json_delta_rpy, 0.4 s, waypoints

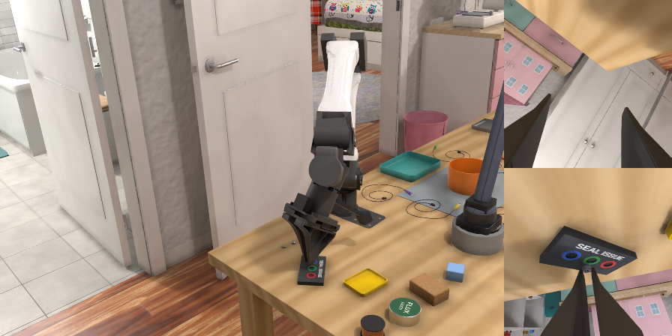R 298 -197 29, 56 -6 -83, 12 99 1, 9. L 282 304 105, 83 -10 -54, -15 91 -39, 75. Camera 961 395 623, -61 -68 -40, -72 69 -7

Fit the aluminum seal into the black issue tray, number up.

{"right": {"position": {"x": 2.4, "y": 3.1, "z": -2.1}, "grip": 0.08}}
